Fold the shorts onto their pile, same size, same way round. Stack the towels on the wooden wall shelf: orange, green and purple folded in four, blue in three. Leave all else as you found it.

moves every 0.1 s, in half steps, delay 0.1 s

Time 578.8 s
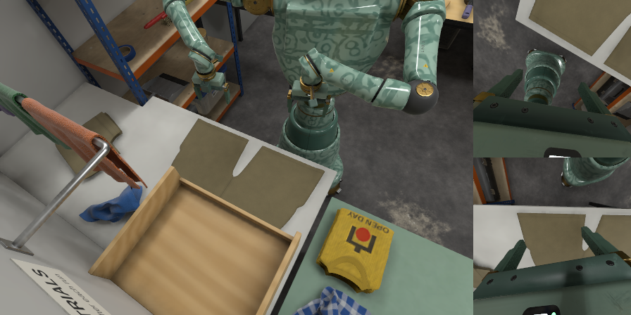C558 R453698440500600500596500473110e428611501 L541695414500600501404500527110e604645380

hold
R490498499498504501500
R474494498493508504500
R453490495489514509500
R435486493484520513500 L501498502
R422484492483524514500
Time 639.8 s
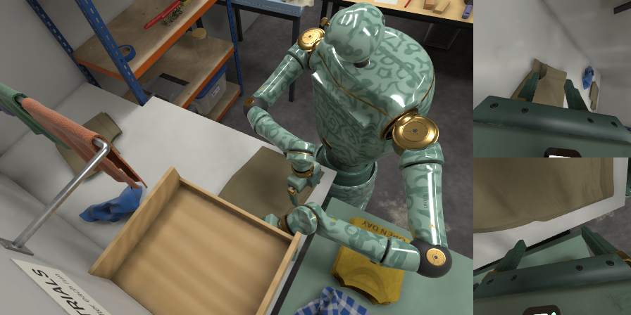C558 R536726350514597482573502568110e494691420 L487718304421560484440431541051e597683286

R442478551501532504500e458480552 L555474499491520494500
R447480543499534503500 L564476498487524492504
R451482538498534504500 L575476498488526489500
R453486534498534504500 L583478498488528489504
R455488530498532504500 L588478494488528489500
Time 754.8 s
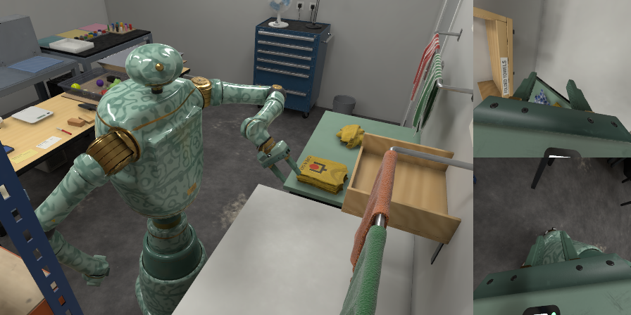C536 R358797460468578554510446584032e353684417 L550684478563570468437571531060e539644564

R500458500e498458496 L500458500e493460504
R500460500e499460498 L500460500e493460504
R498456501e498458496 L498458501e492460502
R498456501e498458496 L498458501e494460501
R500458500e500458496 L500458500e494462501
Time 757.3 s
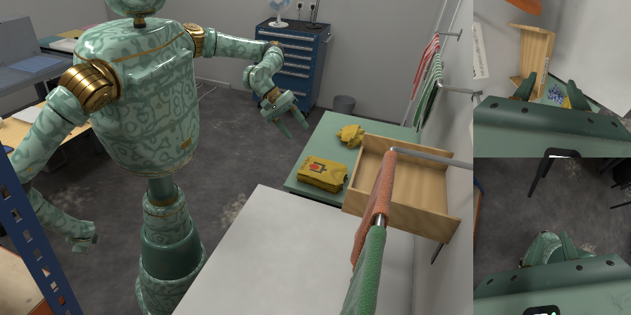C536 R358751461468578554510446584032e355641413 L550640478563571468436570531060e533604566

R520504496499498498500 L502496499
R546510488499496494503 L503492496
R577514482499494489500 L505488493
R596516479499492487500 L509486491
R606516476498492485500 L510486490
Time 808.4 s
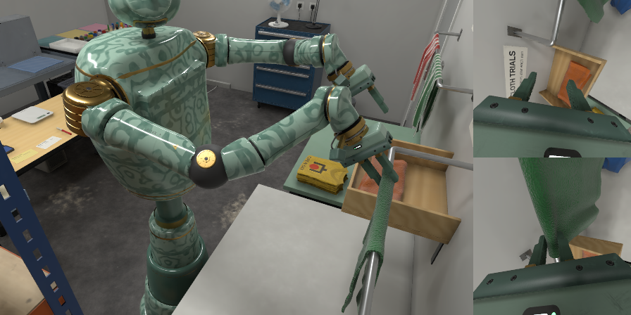C536 R586619394563571470436570531021e487603384 L591607443564570469437571531060e549591528

R520496528
R516496521
R513496511
hold
hold
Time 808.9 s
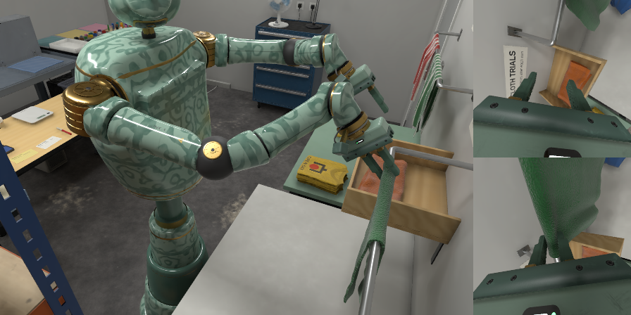C536 R588619399563571470436570531022e489602389 L591606443564570469437571531060e549591528

hold
hold
hold
L505502502
L506502503
L505502502
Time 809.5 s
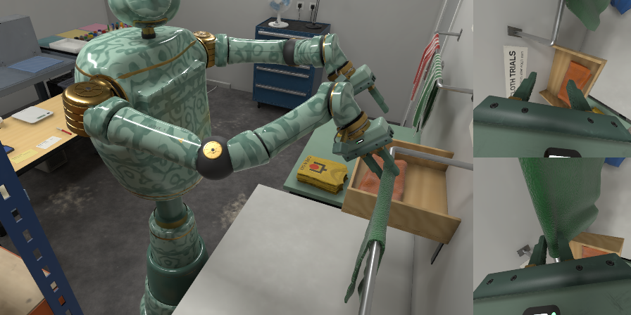C536 R588619399563571470436570531022e490602389 L591607443564570469437571531060e549591528

hold
hold
hold
R503500501500500500500
hold
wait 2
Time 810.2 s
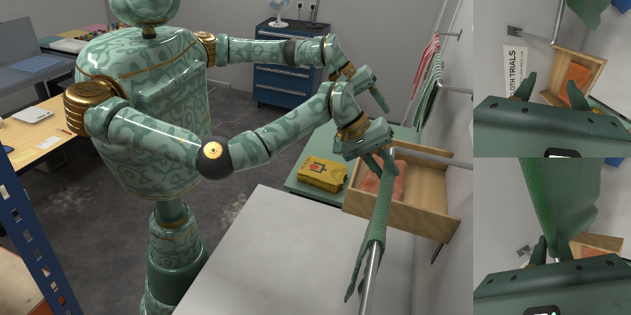C536 R588619399563572470435570531021e490602389 L591607443564570469437571531060e549591528

R500500500500500500500 L501500502
hold
hold
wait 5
R504496500499500498516
R509496500498502496500 L500500500501500502500
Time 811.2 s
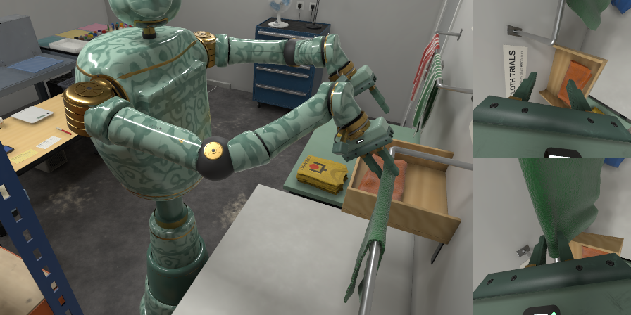C536 R588619399563572470435570531021e489602389 L592607443564570469437571531060e549591529

R509496500 L500500500
R502496499499500498511
R489488504
R476480506499500498506 L496498497
R463472500 L494500489
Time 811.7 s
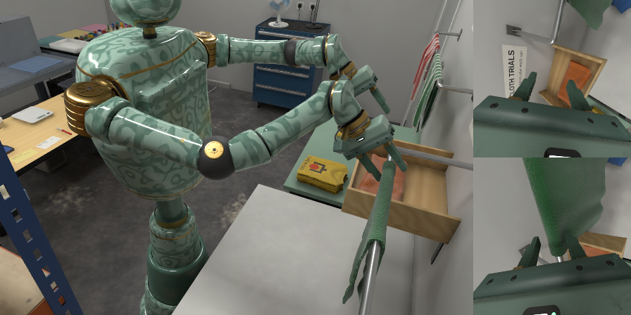C536 R588618399564570469437571531054e490602389 L592607443563571469436571531060e549591528

R455468488500500500505 L492500477
R452472472 L489502463
R453478457501500502500 L486502455
R457484446 L484502450
R460488444 L481502449
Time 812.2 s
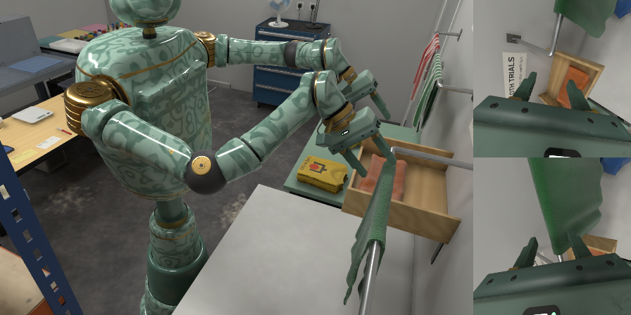C536 R577611393564570469437572531059e485604380 L590608435563571469436570531060e549590522

R464492442 L481502449
R465492441 L483500448
R465492441 L482500446
R465494441 L482500446
R465496441 L480500447
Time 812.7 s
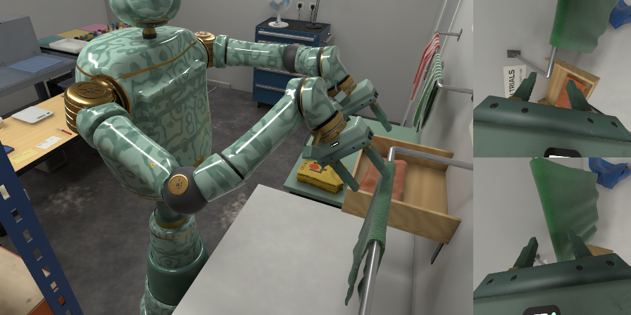C536 R567608376564570469437571531059e475607366 L585608420563571469436570531060e546589506

R467496440 L480498447
R467496440 L480498447
R470496441 L482500446
R476498452 L485500456
R482498467 L487498468
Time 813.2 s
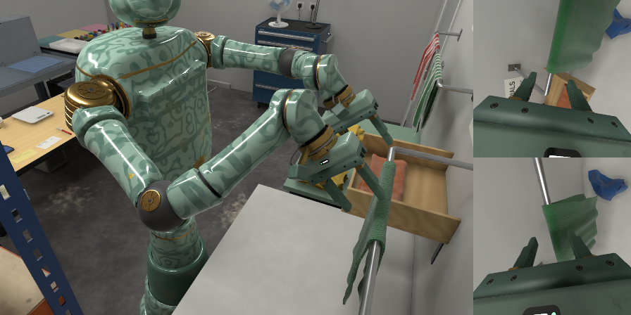C536 R560608362564570469437571531059e467607359 L580609407563571469436570531060e543588495

R490498485 L492498486
R496498497
hold
hold
R500500500
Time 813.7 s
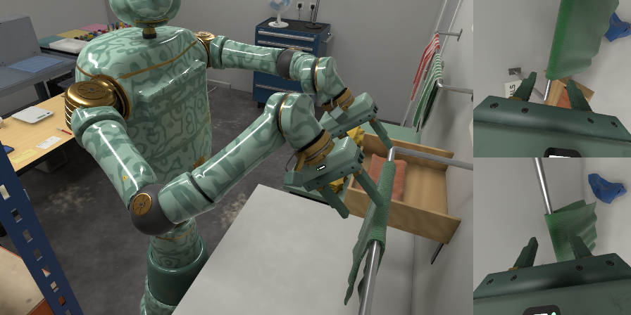C536 R558608359564570469437571531059e464608357 L579608404564571469436571531060e541587491

hold
L497498499
L497496499
hold
L498498501
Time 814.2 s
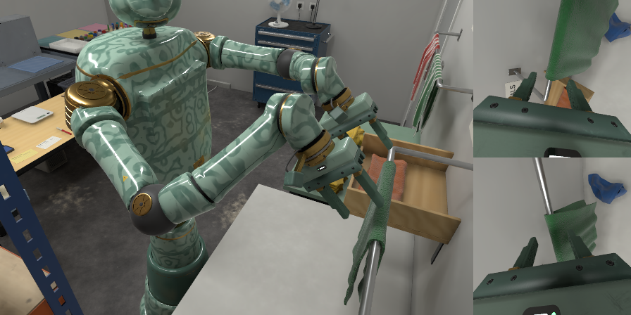C536 R559608359564570469437571531059e464608357 L579608404564571469436571531060e541587491

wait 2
R496502500497500495500 L496502502497498495500
R494506501493500488500 L494506501493498488500
R489512501491500480500 L494510501491500480500
R488512500488498475500 L491512500488500475500
R488514500487498473500 L491514500486500471500
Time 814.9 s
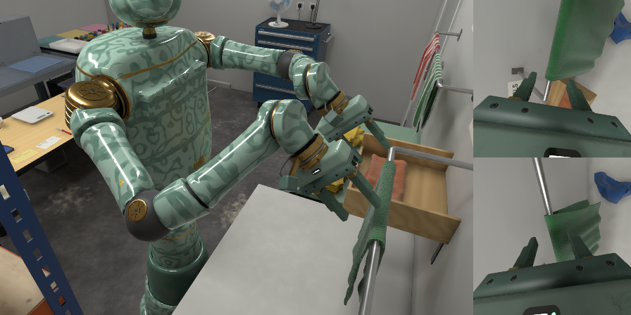C536 R558609359570563466443577528059e460611355 L578609404569564467442577528060e542589493

R491514500487498473500 L493514499486500471500
R494514501487500473500 L497514499486500471500
R496512500487500473500 L498512501486500471500
R498512501486498471500 L500512500486500471500
R500512500486498471497 L500512500486498471497
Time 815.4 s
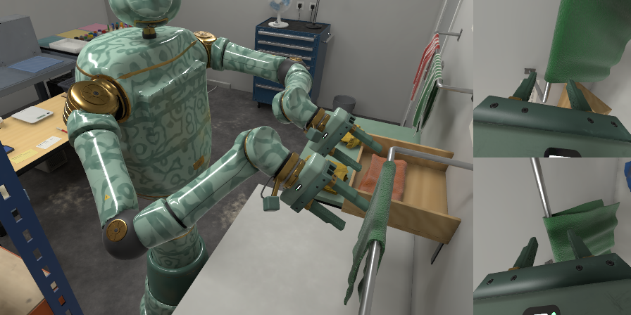C536 R556613358582540460464592518059e450621353 L577613404583540460464592517060e543597497

R503512501486500471500 L502512499486498471500
R503512501486500471500 L504512498486500471500e497520504
R504512500486500471500 L506510499486500471500e496516497
R505510497486500471497 L506510499486500471496
R508510498486500471500 L507510496486500471500
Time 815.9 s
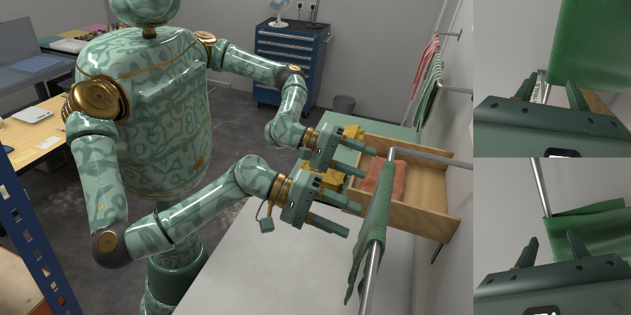C536 R556616358589512457489599506056e442630355 L578616403590512458489599505057e542603497

R510510497485500472500 L509510495486500471500
R508508498487498477500 L507508496489500476500
R506504499491498484500 L505506497493500483500
R502500499495500491500 L502502499497500490500
hold
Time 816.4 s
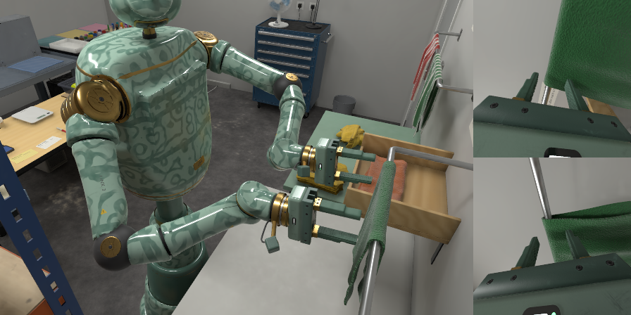C536 R559619357590488457510599495053e440637359 L580619402590488458511599494053e540609495

hold
hold
R504498498499500498497 L504498500500500500497
R509496495 L510498497
R515494494500500500497 L515496494
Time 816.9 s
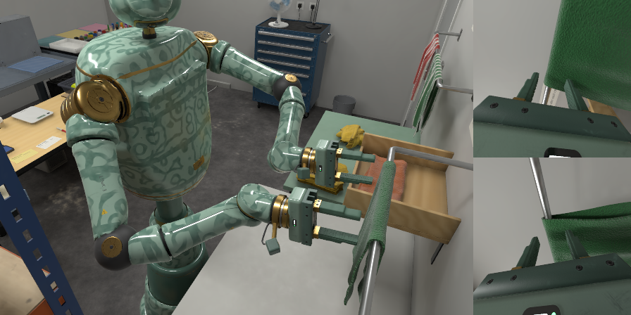C536 R559619356589486457513599494050e441637360 L581619402590486458513599494050e540609495

R518494492500500500500 L517496493500502500495
R520496491500500500497 L518494492
R519494489e518488499 L520494491500500500497
R519494489500500500497e518488499 L520494491
R519496489e516492500 L520496491
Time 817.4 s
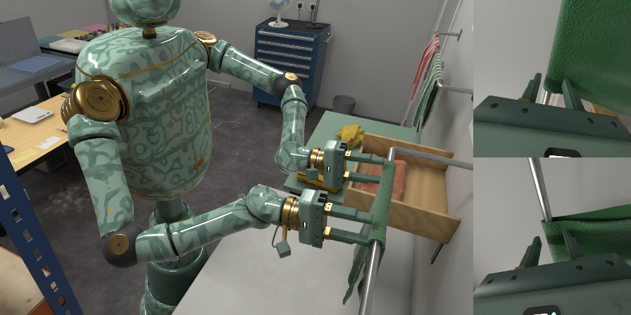C536 R564618354589486457512599494044e444636360 L585618400589486457513599494042e539607493

R515498494e514494501 L516498491
R511498496 L511498494
R505496497 L506498499
L501498502500500500497
hold
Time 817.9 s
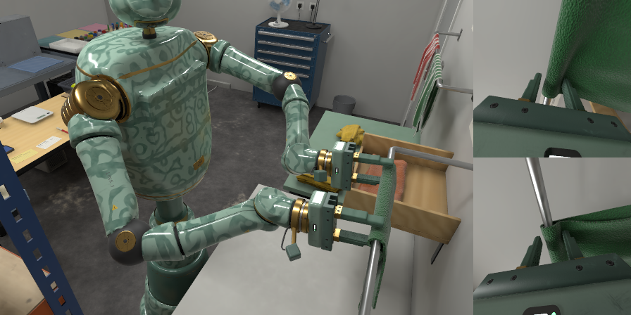C536 R568617352589486457513599494041e448634361 L589618398589486457513599494042e539606491

hold
L500500500
hold
hold
hold
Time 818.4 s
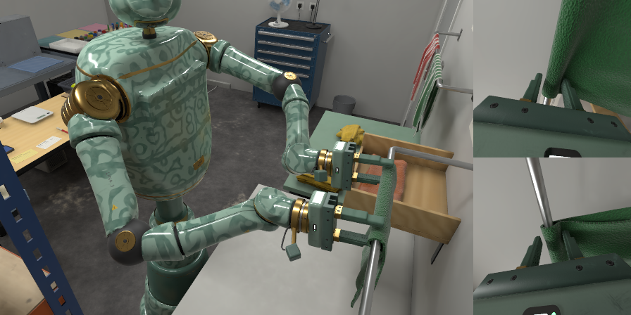C536 R567617352589486457513599494041e447634360 L589618398589486457513599494039e539606491

hold
hold
R500500500
hold
hold
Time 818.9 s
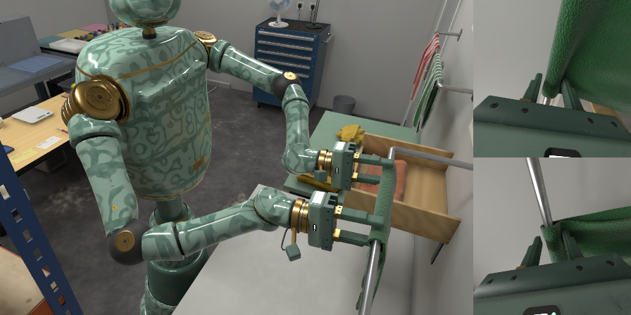C536 R567617352589486457513599494041e447634361 L589618398589486457513599494039e539606491

hold
R500500500499500498497 L498498501500500500497
hold
R501500502500500500497
R499498503 L501498502500500500497
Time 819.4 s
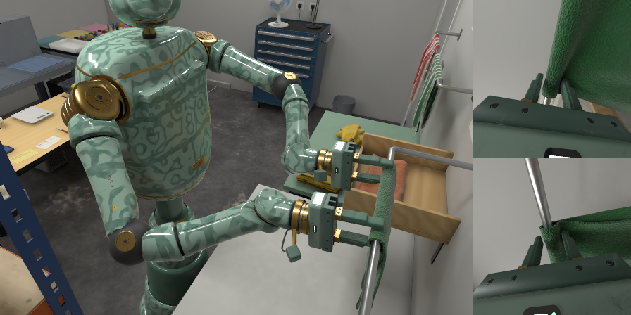C536 R568617352589485457513599493038e448634361 L589618398589486457513599494036e539606491

R498498501500500500497
L500500500500500500497
R500498500500500500497
L498500501500500500497
R498498501500500500497
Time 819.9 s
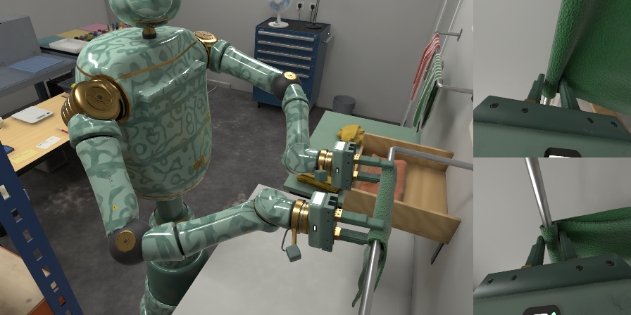C536 R568617352589486457513599494029e448634361 L589618398589486457513599494030e539606491

L498498501500500500497
R498500501500500500497
L500498500500500500497
R500500500500500500497
L498500501500500500497
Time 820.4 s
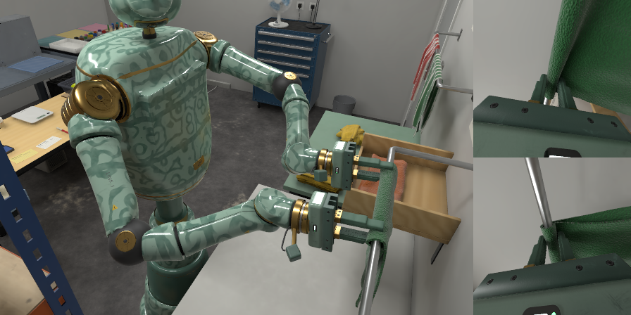C536 R568617352589486457513599494024e448634361 L589618398589486457513599494022e539606491

R500500500500500500497
L500500500500500500497
R500500500500500500497
hold
hold
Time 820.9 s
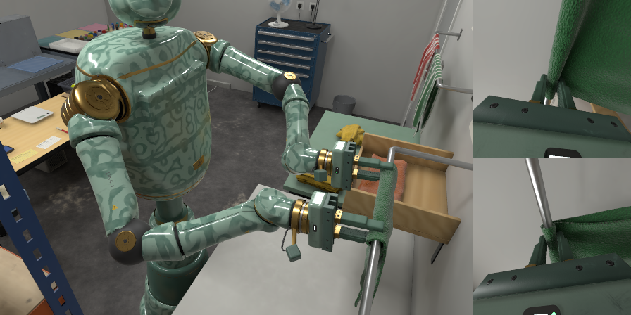C536 R568617352589485457513599494021e448634361 L589618398589486457513599494021e539606491

hold
hold
hold
hold
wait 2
L501500502
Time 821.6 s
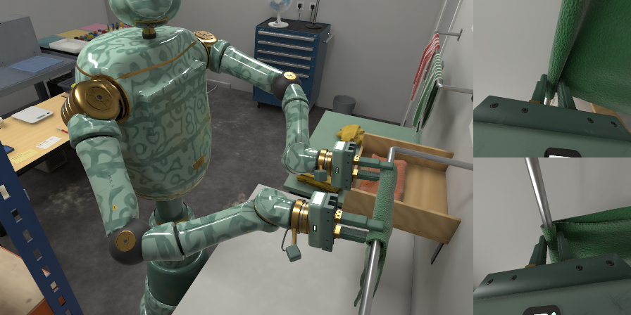C536 R568617352589485457513599494021e448634361 L589618398589486457513599494021e539606491

hold
hold
R496500502 L498502501
R495500503 L495502503
R493500504 L493502504
R489502506 L491502505
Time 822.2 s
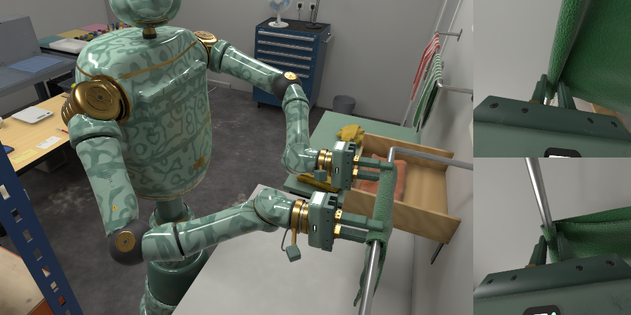C536 R567617352589485457513599494021e447635361 L589618398589486457513599494021e539606492

R489502506 L489502506
R489502506 L489502506
L489502506
R491500505 L489502504e502496504
R491502505
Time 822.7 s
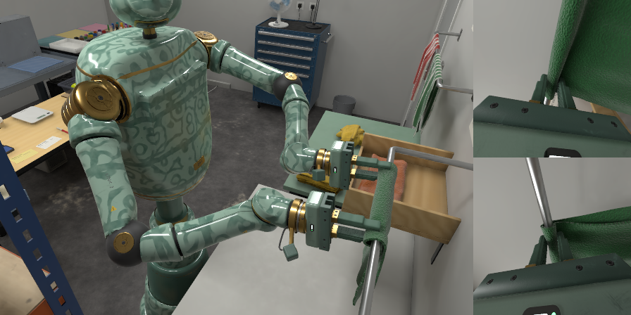C536 R566617353589485457513599494021e446635361 L588618399589486457513599494021e539606492

R491502505 L490502503
R491502505 L489502504
R491502505 L489502504
R491500505500500500497 L489502504
R493500504500500500497 L489502504
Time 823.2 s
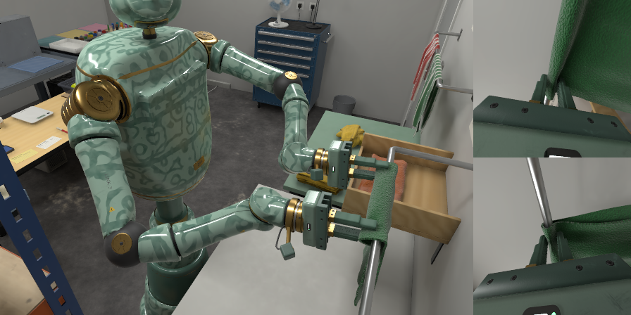C536 R565618354589485457513599494019e445636360 L587618399589486457513599494021e539606493

R496500502500500500497 L492502502500500500497
R498500501 L498502501500500500497
R498500501500500500497 L498500501500500500497
R496500502 L498500501500500500497
R498500501500500500497 L498500501500500500497
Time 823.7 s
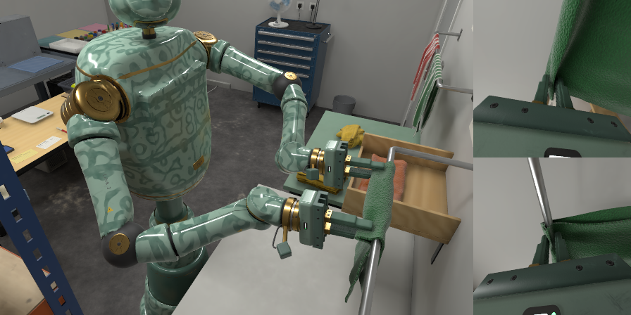C536 R563618354589485457513599494013e444636360 L585618400589486457513599494014e540607493

R498500501 L498500501500500500497
R496500502500500500497 L496500502500500500497
R496500502 L496500502
R496500502 L496500502500500500497
R495500503 L495500503
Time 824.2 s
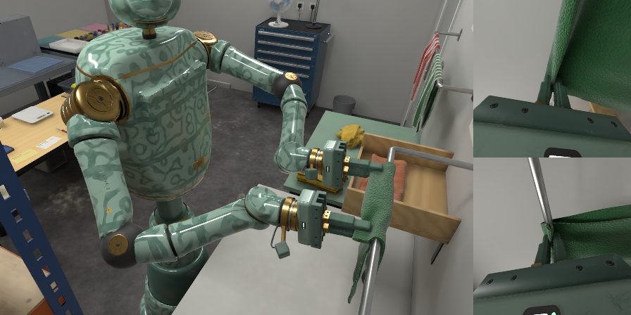C536 R563618355589485457513599494008e444636360 L584619400589486457513599494005e540607494

R493500504 L493500504
R493500504 L493500504
hold
L498498501500500500507
hold
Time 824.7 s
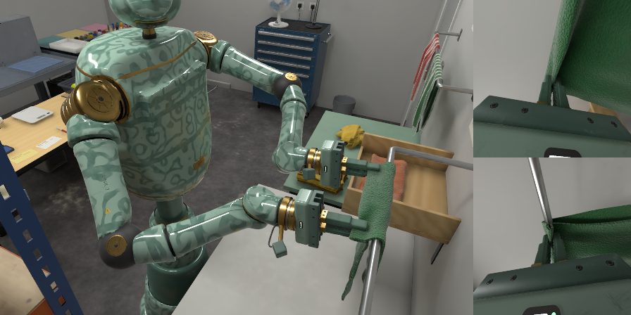C536 R562618355589485457513599494007e443637360 L583619401589486457512599494006e540608494

hold
hold
hold
hold
hold
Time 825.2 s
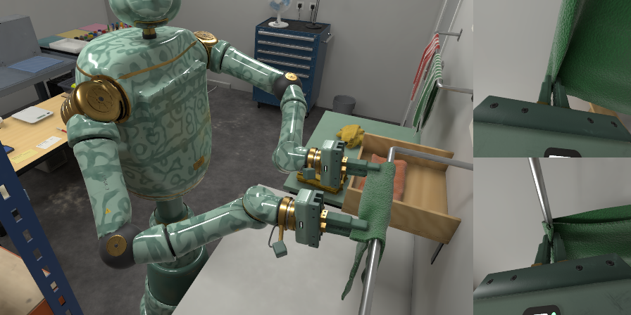C536 R562618355589485457513599494007e443637360 L583619401589486457512599494006e540608494

L498498501
hold
hold
hold
hold
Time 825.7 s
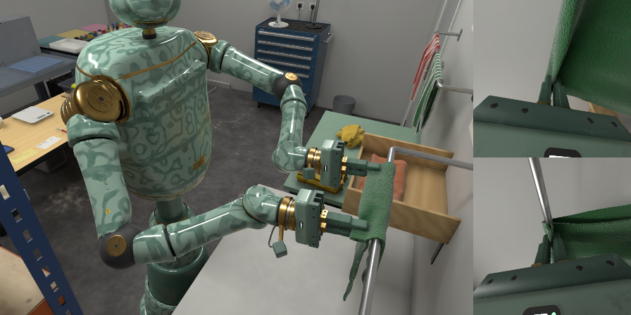C536 R562618355589485457513599494007e443637360 L583619401589486457512599494006e540608494

hold
R496492500502500504497 L496492502502500504504
R490484503504502507504 L493482504504500507500
R487474505506502511504 L488472507506500511500
R483468507506500515500 L486468508505500513500
R483464507507500517500 L486462508506500515500e510470510
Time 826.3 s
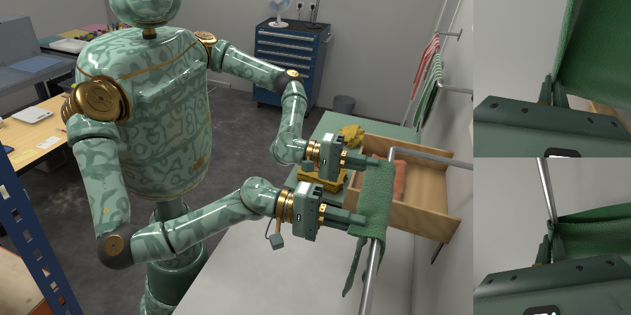C536 R560615356590492456508600497006e442635359 L581615402590493457507600497005e541606496

R483464507508502518500 L486460508507500517500
R485462506508502518500 L488462507510500518500
R486464508509500520500 L488464507511500519500
R488464507511500519500 L488464507509500520500
R487464505511502519500 L486464508509500520500
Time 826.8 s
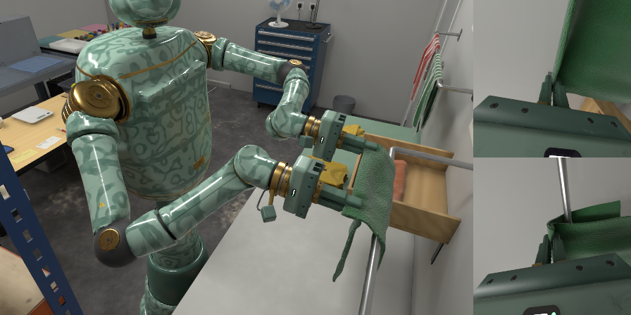C536 R556605358589510456491599504006e444627354 L578605403590510457491600505005e543599498

R485462506509502520500 L483464507509500520500
R483464507510500522500 L482464510509500520500e502468499
R481464511509500520500 L480466509509500520500
R479466512510500518500 L481464511510500518500
R476466511510500518500 L476468511509500516500
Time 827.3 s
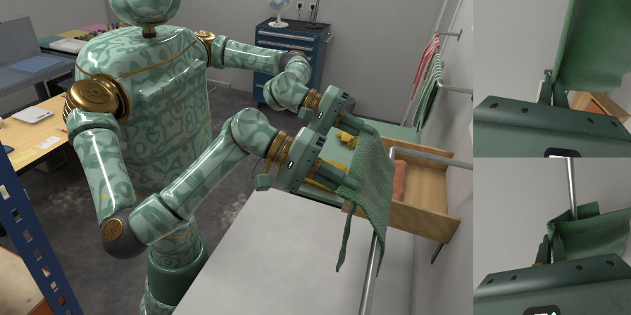C536 R552596360586529458474596512006e450619353 L574596405586529458474596513005e544592498

R475468509510500518500 L475466512507498517500
R475468512507502517500 L475468512508498518500
R473470513507502517500 L474470515508500518500
R471470514509500516500 L472472515509500516500
R469472515509500516500 L469474515508500514500
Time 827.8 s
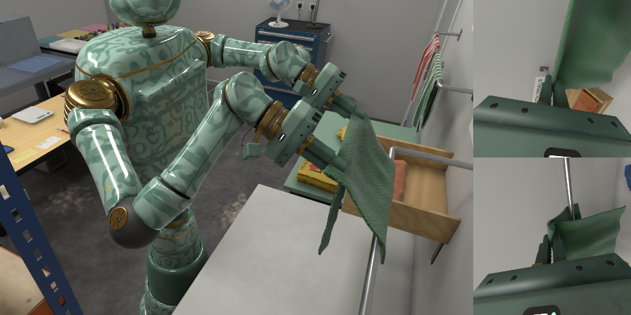C536 R545588363580545461460589519006e455611352 L567588409580545461460589519005e543586496

R467476514507502517500 L468474516506500515500
R467478514506502515500 L468476516506500515500
R473482513507500512500 L474480515507500512500
R480486509505500509500 L479486512505498509500
R489492504
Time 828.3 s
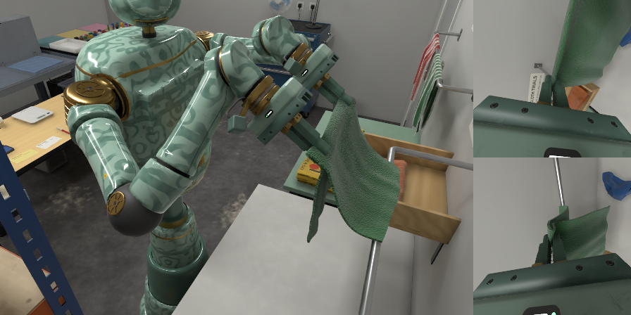C536 R538582367574556464449583525006e458602351 L560582412575556464450583525005e542579495

L496498502501500502500
hold
hold
R498500501
L498498501
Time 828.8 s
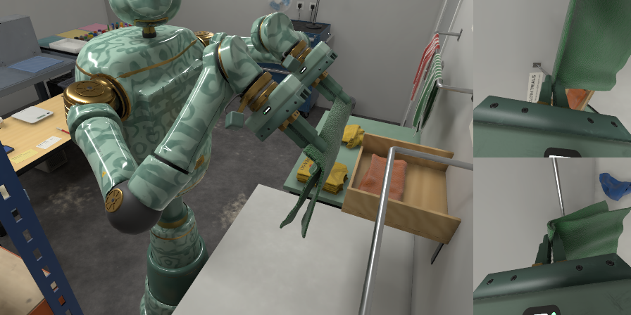C536 R537582367574557464448582525006e457600350 L559582413574557464449582525005e542578495

hold
hold
hold
hold
hold
